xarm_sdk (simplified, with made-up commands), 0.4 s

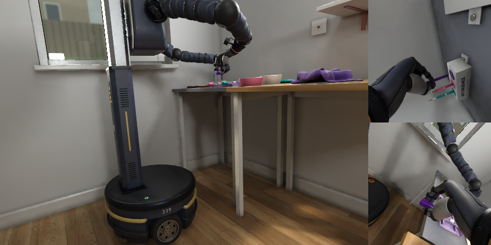R 409 -158 869, -6 32 -95, -19 93 33, 14, tips 15 30 124, 24 59 126, 6 59 125, -10 43 55, -22 42 51. L 757 309 886, 18 90 -40, -98 19 -1, 0, tips 16 -38 125, 16 -56 126, 7 -45 62, -10 -42 56, -22 -42 51. Base. Camera -304 -1181 807, 41 89 -17, 90 -43 -6
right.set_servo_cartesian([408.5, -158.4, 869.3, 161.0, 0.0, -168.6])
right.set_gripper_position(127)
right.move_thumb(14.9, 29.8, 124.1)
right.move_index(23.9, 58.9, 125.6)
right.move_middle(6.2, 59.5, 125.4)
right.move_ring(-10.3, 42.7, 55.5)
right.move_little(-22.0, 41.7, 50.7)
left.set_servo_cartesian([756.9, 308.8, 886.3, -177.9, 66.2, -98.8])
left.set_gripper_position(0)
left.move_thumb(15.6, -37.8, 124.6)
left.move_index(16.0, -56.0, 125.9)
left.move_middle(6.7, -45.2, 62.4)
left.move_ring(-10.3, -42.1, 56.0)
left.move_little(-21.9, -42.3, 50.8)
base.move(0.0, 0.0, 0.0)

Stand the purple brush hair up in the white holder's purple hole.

right.set_servo_cartesian([408.5, -158.3, 869.3, 161.0, 0.0, -168.6])
right.set_gripper_position(0)
right.move_thumb(15.9, 41.9, 121.2)
right.move_index(23.5, 52.4, 123.5)
right.move_middle(6.1, 53.3, 122.9)
right.move_ring(-10.7, 42.2, 56.0)
right.move_little(-21.3, 40.9, 51.4)
left.set_servo_cartesian([755.8, 310.5, 879.8, -178.7, 65.6, -99.6])
left.set_gripper_position(3)
left.move_thumb(17.2, -46.2, 122.1)
left.move_index(17.0, -47.4, 123.1)
left.move_middle(6.7, -44.4, 62.9)
left.move_ring(-10.5, -42.3, 55.9)
left.move_little(-21.3, -41.5, 51.4)
